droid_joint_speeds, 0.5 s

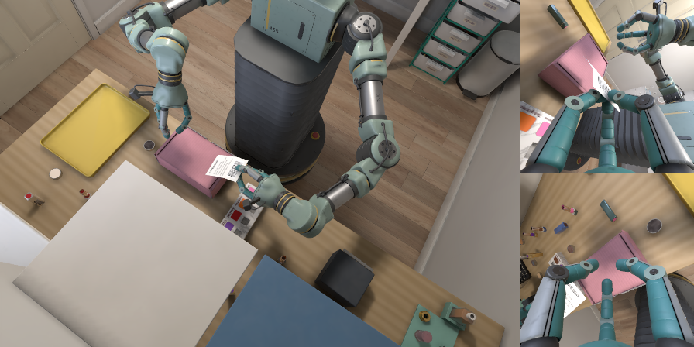R joints 78 27 -55 106 110 -129 -88, 575 -99 175, 44 16 -88, -83 -31 -47, 30, tips 0 -23 147, 20 12 146, -20 11 147. L joints 76 41 -73 64 -61 96 -112, 563 139 164, -17 -94 -31, -3 -31 95, 0, tips 0 9 146, 6 -3 146, -6 -3 146. Torso joints 253. Base. Camera 872 332 1035, -35 -15 -92, -54 84 7

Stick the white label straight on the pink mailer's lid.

[0.01, 0.00, 0.00, 0.00, 0.01, 0.00, 0.00, 0.79, 0.000, 0.000, 0.000, 0.000, 0.000, 0.000, 0.000, 0.000, 0.000, 0.07, -0.50, -0.12, -0.39, -0.06, 0.16, -0.04, 1.00, 0.000, 0.000, 0.000, 0.000, 0.000, 0.000, 0.000, 0.000, 0.000, -0.002, 0.000, 0.000, 0.000]
